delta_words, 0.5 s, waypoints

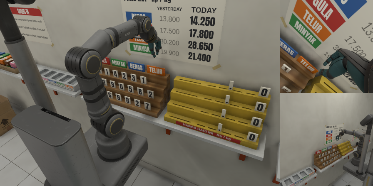R 40 417 913, 4 100 5, 56 -6 83, 6, tips 12 26 104, 13 53 105, 5 37 62. Base. Camera 1585, -5 57 82, 100 9 0

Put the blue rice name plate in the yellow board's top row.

R left 111 down 50 away 95 cw 1 open 1t500500500i500500500m500500500 B500500500
